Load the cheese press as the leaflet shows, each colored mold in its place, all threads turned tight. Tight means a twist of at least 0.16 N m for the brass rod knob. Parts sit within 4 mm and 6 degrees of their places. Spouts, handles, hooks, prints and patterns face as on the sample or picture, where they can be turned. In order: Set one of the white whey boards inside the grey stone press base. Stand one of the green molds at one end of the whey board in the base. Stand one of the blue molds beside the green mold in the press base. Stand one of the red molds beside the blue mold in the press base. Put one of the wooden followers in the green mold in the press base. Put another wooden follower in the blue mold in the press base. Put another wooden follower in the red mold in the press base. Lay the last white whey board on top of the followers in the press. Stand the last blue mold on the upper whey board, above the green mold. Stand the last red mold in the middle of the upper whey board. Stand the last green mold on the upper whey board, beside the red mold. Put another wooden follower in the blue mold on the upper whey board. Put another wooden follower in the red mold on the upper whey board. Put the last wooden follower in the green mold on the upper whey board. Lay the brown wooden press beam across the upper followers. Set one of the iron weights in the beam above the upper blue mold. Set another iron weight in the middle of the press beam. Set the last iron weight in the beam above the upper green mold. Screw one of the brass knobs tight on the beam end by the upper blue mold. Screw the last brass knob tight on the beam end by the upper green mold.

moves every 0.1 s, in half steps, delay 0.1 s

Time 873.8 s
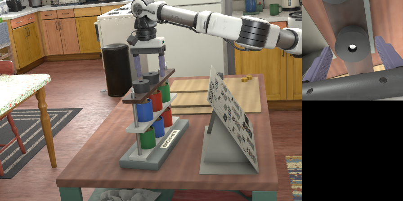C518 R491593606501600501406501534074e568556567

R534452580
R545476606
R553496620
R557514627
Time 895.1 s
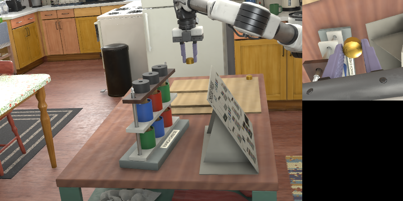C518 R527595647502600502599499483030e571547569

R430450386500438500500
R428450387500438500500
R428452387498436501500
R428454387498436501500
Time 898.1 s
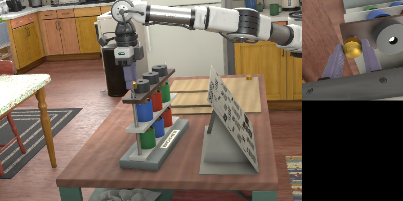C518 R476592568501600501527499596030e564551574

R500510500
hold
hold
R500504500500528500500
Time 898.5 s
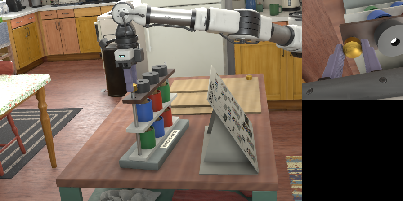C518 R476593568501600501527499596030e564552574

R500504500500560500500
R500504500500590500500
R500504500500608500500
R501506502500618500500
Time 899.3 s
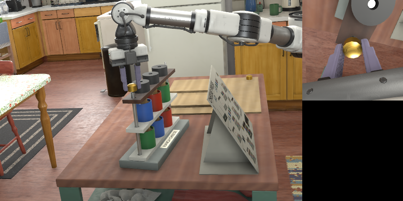C518 R476593567501600501599499515030e564553573

R501506502500620500500
R502506501500620500500
R502506501500618500500
R502506501500618500500
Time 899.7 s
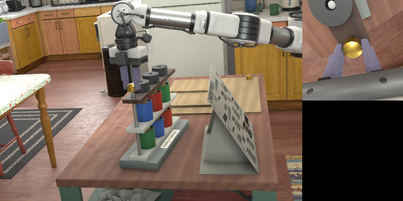C518 R476593567501600501579500438030e564554573

R502506501500620500500
R502506501499620498500
R502506501499620498500
R502506501499618498500
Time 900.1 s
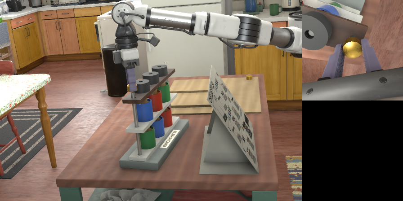C518 R476593568500600501509501400030e564555572

R502506501499618498500
R502506501499618498500
R502506499499620498500
R502506499499620498500
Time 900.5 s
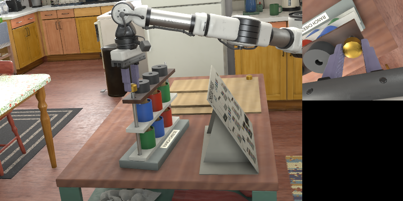C518 R476593568500600501434501425030e563556572

R502506499500618500500
R502508499500618500500
R502508499500618500500
R502508499500620500500
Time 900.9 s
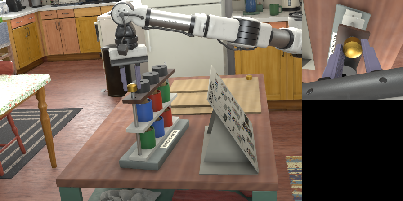C518 R476593568501600501400501496030e563557572

R502508499500620500500
R502508499500620500500
R500508500500616500500
R500508500500602500500
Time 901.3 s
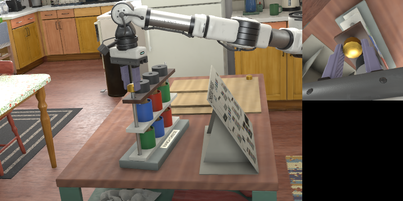C518 R476593568501600501429500570030e563557572

R500508500500582500500
R500508500500550500500
R500508500500522500500
hold
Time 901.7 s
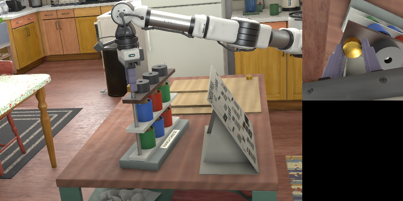C518 R476593568501600501478500597030e563557572

hold
R500500500
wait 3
R500500500500500500510
R500500500500500500508
hold
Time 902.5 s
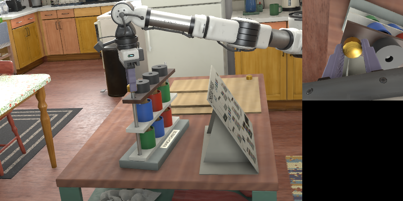C518 R476593568501600501480500598030e563557572

hold
R500502500500498500500
R500504500500476500500
R500506500500448500500
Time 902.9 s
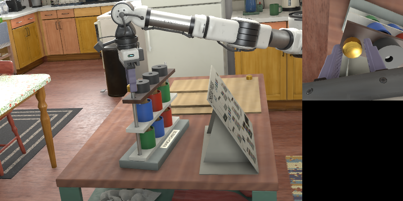C518 R476593568501600501479500598038e563557572

R500504500500418500500
R500502500500396500500
R500500500500386500500
R500500500500384500500
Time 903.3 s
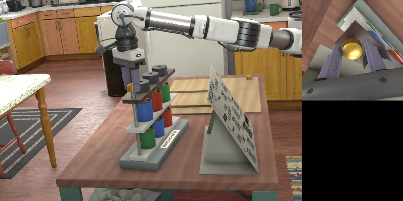C518 R476594568501600501434500576038e563558572

R500500500500384500500
R500500500500382500500
R502500499500382500500
R502500499500382500500
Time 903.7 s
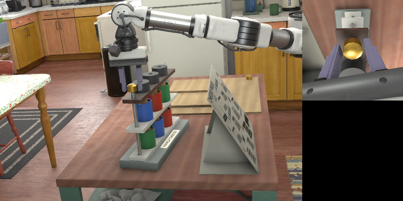C518 R476594568501600501400501505038e563557572

R500500500500384500500
R499500502500384500500
R501500502500384500500
R500500500500382500500
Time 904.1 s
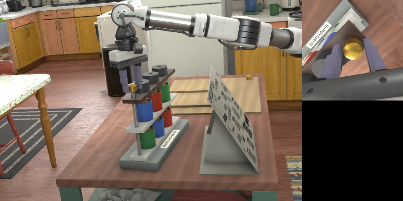C518 R476594568501600501428501431038e563556572

R499500498500382500500
R500500500500382500500
R500500500500384500500
R500500500500384500500
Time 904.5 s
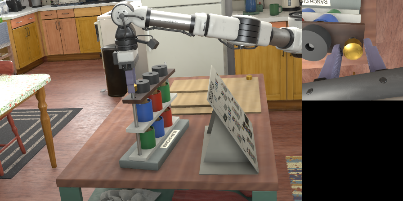C518 R476594568501600501501501400038e563555572

R500500500500384500500
R500500500500382500500
R500500500500382500500
R500500500500382500500
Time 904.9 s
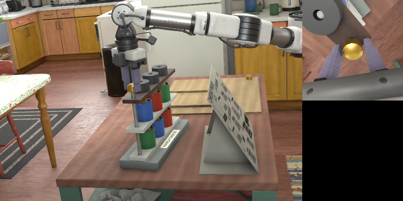C518 R476594568501600501573500432038e564555572

R500500500500384500500
R500500500500384500500
R500500500500384500500
R500498500500382500500
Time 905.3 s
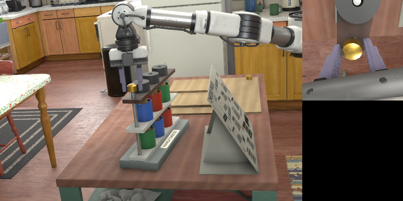C518 R476594568501600501600499496038e564553572

R500498500500382500500
R500500500500384500500
R500502500500396500500
R500500500502414499500
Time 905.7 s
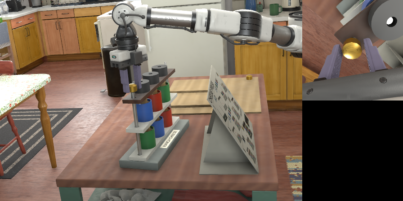C518 R476594568501600501564499576038e565552573

R500500500502444499500
hold
hold
hold
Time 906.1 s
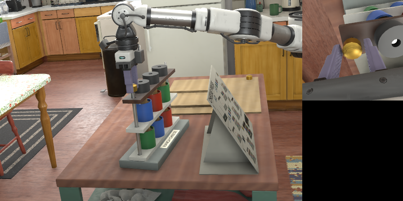C518 R476594568501600501527499596038e565552573

R500500500500500500489
hold
hold
hold
hold
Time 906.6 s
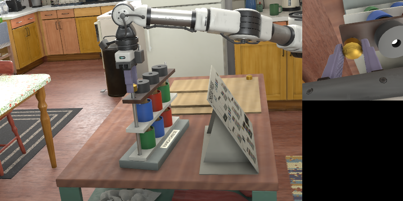C518 R476594568501600501527499596031e565552573

hold
R500500500500512500496
R501500502500538500500
R501500502500568500500
R501500502500596500500
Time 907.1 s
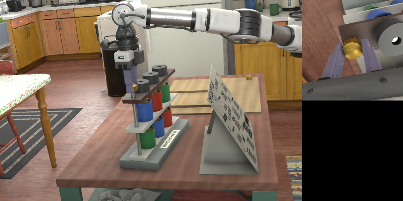C518 R476594568501600501537499593031e565552573

R501500502500610500500
R501500502500616500500
R501500502500606500500
R501500502500580500500
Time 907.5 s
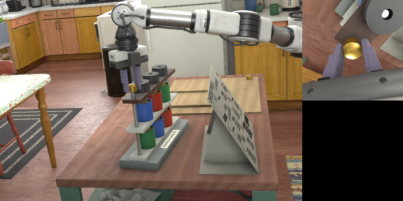C518 R476594567501600501589499546031e564553573

R501500502500554500500
R501500502500542500500
R501500502500540500500
R501500502500538500500
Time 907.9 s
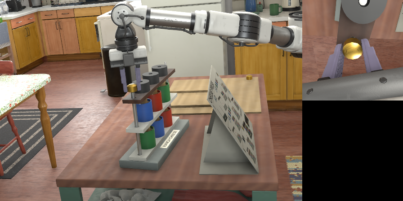C518 R476594567501600501600499503031e564554573

R501500502500550500500
R501500502500578500500
R501500502500604500500
R501500502500614500500
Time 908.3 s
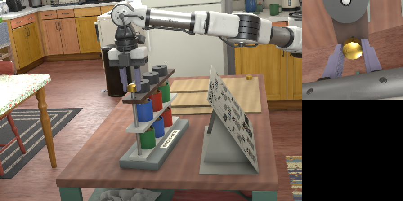C518 R476594567501600501594499466031e564554573

R502500501501616502500
R502500501501618502500
R502500501500618500500
R502500501500618500500
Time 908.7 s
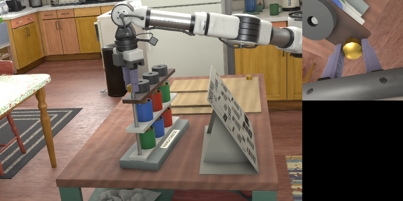C518 R476594568501600501541500409031e564555572

R502500501502618499500
R502500501502618499500
R502502501500618500500
R502502501500618500500
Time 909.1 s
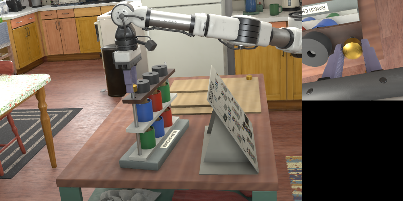C518 R476594568501600501462501408031e563556572

R502502501502618499500
R502502501502618499500
R502502501500606500500
R502502499500578500500
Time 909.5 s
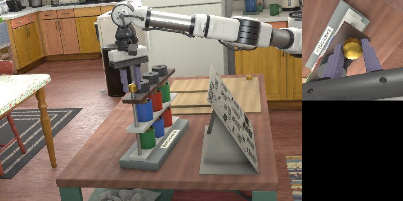C518 R476594568501600501407501464031e563557572

R502502499500554500500
R502502499500542500500
R502502499500538500500
R502502499500538500500
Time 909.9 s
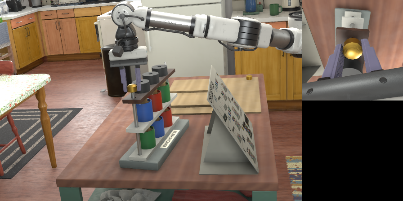C518 R476594568501600501400500508031e563557572

R502502499500550500500
R502502499500578500500
R502502499500602500500
R502502499500614500500
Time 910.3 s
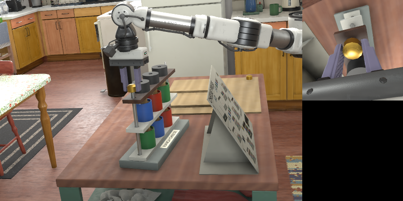C518 R476594568501600501410500544031e563557572

R500502500500604500500
R500502500500572500500
R500502500500542500500
R500502500500528500500
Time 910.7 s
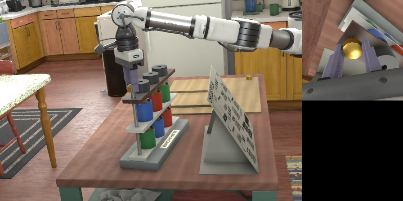C518 R476594568501600501458499591031e563558572

R501502502500526500500
R501502502500524500500
R501502502500520500500
R500502500500512500500
